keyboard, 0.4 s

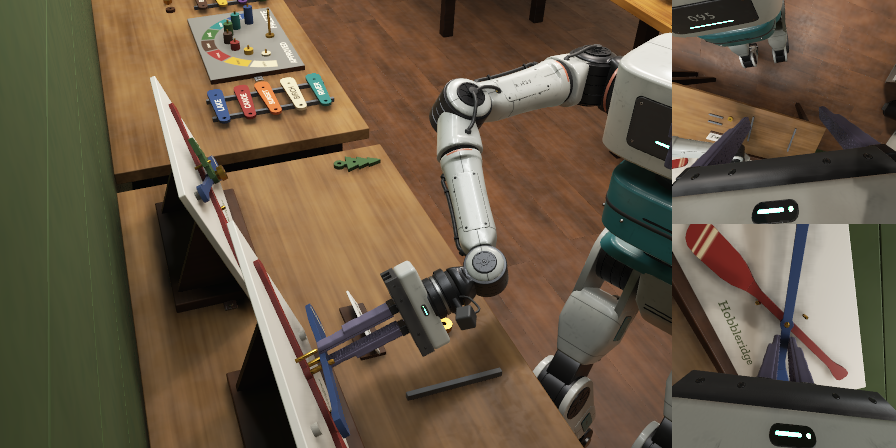R -31 831 765, -90 34 -28, -42 -84 33, 15. L 483 564 804, 0 100 0, 68 0 -74, 128. Base. Camera 997, -2 61 79, 100 3 0

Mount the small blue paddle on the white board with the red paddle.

R> a8 f3 s3 x14
